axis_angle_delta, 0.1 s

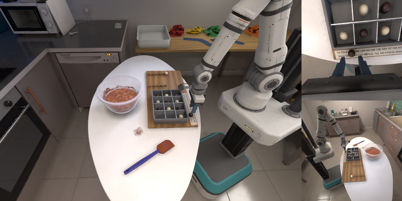R 349 -114 81, -1 0 -100, -40 -92 0, 35. Base. Camera 818 307 688, -32 -65 -69, -90 44 1

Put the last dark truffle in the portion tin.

position: 0.0 0.0 -1.5
base: 0.0 0.0 0.0
